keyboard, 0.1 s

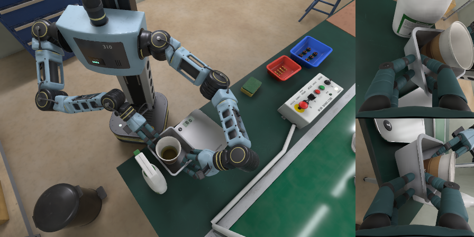R -78 651 234, 67 54 -52, 26 -82 -51, 12, tips 19 -7 131, 19 21 131, -19 25 130, -19 -7 130. L 49 646 140, -67 74 7, -41 -45 79, 1, tips 19 11 131, 19 -6 130, -19 -7 131, -19 11 131. Camera 723, 2 89 46, 100 -2 0

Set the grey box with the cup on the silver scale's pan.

R> r6 x12 L> r6 x1
